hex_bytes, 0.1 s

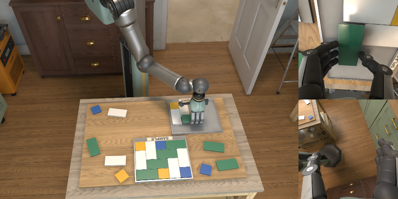R -669 730 1577, -9 80 -60, -99 1 16, 126, tips 0 -75 145, 23 74 147, 0 74 147, -23 74 147. L 240 1164 910, 0 100 -2, -6 2 100, 45, tips 0 33 145, 23 -30 147, 0 -30 147, -23 -30 146. Base. Camera 2063, 0 75 66, 100 0 0

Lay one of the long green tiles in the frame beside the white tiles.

8008008008008008000008008008008008008008008008008008008007FB80D82B7FE7FF7E2C27800800800800800800800800800800800800800800800
